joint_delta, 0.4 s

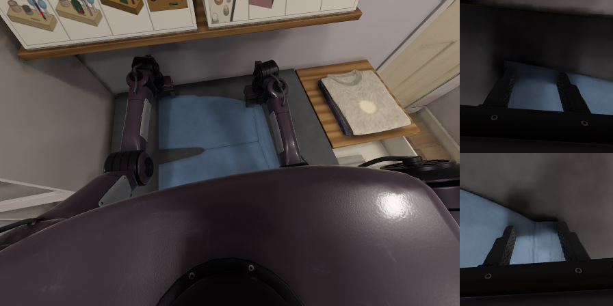R joints 17 0 2 88 -12 -93 11, 577 -223 179, 21 0 -98, -1 -100 0, 55. L joints 41 -1 -6 54 -6 -78 12, 702 170 179, 28 0 -96, -1 -100 0, 55. Torso joints 731. Base. Camera 113 -12 775, 38 -8 -92, -20 -98 0

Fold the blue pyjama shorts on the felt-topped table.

R500501499492501507500500 L504500499490501506500500 B500500500
